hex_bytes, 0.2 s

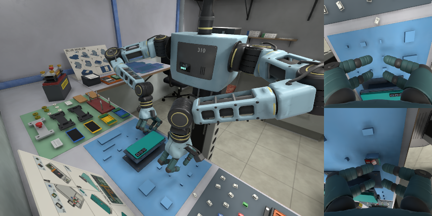R -56 492 574, 12 94 -31, 76 12 64, 14, tips 18 -15 110, 19 15 109, -19 14 109, -19 -14 109. L 56 439 340, 1 100 1, -79 1 -61, 19, tips 19 18 110, 19 -18 109, -19 -18 109, -19 18 109. Base. Camera 506, 0 52 86, 100 0 0

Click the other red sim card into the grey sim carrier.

7F57FA7C1800800800DD48008008008007F37F0800800800800800800800800800800800800D46800800800800800800800800800800800800800800800
